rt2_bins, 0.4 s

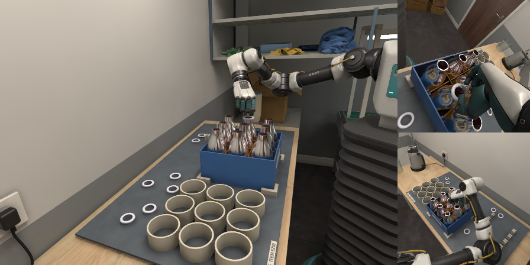R 408 -363 1119, -1 0 -100, 37 93 0, 13, tips 18 27 106, 18 67 107, 6 43 75, -10 41 66, -21 39 59. Base. Camera 1008 361 1409, -43 -83 -36, -88 47 -5

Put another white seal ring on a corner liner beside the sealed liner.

0 133 110 139 126 127 111 171 126 118 130 126 139 130 128 128 128 128 128 128 128 128 128 128 128 128
